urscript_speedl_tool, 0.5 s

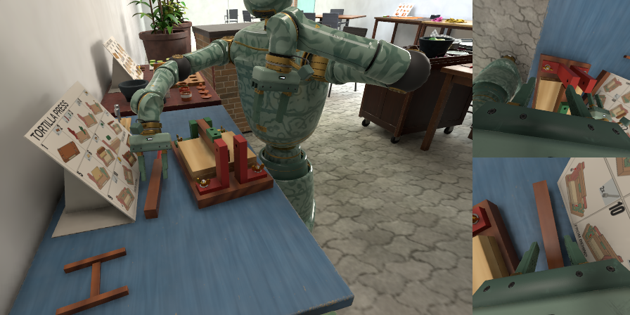R -251 443 653, 7 87 -49, -99 -1 -16, 50. L 74 271 655, -18 98 -8, -90 -20 -38, 60. Base. Camera 483, -2 51 86, 100 3 0

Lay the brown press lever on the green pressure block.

speedl(in_tool([-0.019, 0.000, 0.033, 0.00, 0.00, 0.00]), a=5) # right
rq_move(139) # right
speedl(in_tool([0.000, 0.000, 0.000, 0.00, 0.00, 0.00]), a=5) # left
rq_move(116) # left
set_base([0.000, 0.000, 0.000])
